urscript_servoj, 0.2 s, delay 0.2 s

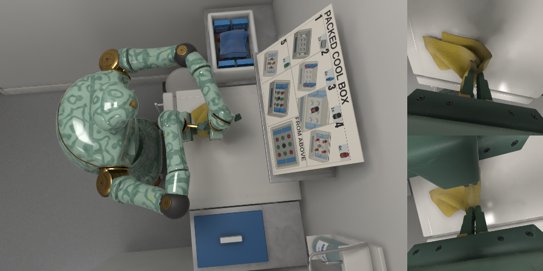R joints 144 21 -98 125 -109 94 -109, 443 -41 108, 36 2 -93, 4 -100 0, 4. L joints 126 1 -91 72 -106 122 32, 511 -41 104, -18 1 -98, 3 -100 -2, 8. Torso joints 155. Base. Camera 470 -306 1277, 1 21 -98, 100 -5 0
servoj([2.5168, 0.3740, -1.7161, 2.1757, -1.8950, 1.6493, -1.9021]) # right
rq_move(245) # right
servoj([2.1991, 0.0205, -1.5865, 1.2552, -1.8438, 2.1371, 0.5599]) # left
rq_move(236) # left
set_torso([0.155])
set_base([0.000, 0.000, 0.0000])

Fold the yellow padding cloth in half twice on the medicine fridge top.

servoj([2.5003, 0.4468, -1.7967, 2.2717, -1.9602, 1.6362, -1.9005]) # right
rq_move(251) # right
servoj([2.1160, -0.0455, -1.5591, 1.2110, -1.8602, 2.0385, 0.6276]) # left
rq_move(245) # left
set_base([0.000, 0.000, -0.0001])
